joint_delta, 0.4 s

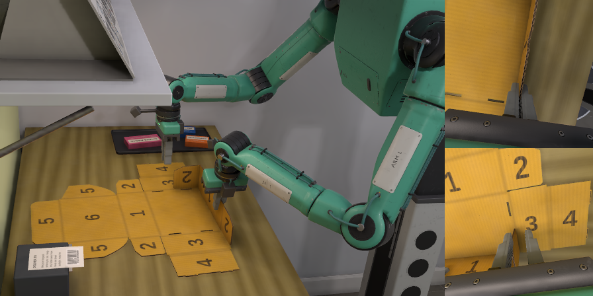R joints 28 27 -34 92 41 -99 27, 572 -226 97, -1 7 -100, 9 -99 -7, 21. L joints 19 12 -48 98 33 -87 146, 459 -23 58, 2 -31 -95, -100 -8 0, 2. Torso joints 868. Base. Camera 822 1290 862, -24 -87 -42, -97 22 9

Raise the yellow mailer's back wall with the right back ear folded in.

R575452487279489595396550 L497501499493499509497498 B500500500
